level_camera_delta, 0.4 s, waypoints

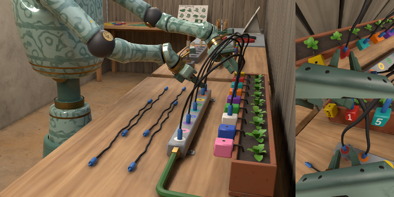R 215 371 1421, 73 65 22, 30 -2 -95, 28. L 352 311 1434, 47 66 -59, -78 0 -62, 28. Base. Camera 439, 0 29 96, 100 0 0

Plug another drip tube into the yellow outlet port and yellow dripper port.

R400464442478485523500 L408436620508503501500 B500500500
